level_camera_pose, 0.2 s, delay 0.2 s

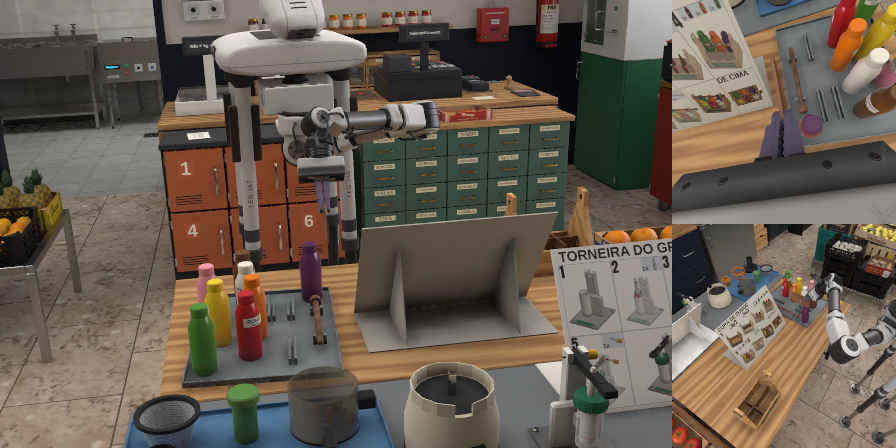R -49 537 1689, 6 77 -63, -100 0 -9, 3. Base. Camera 776, -1 33 95, 100 4 0
R488634672506577437400500491003 B500500500

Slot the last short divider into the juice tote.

R513631681507578438401500490000
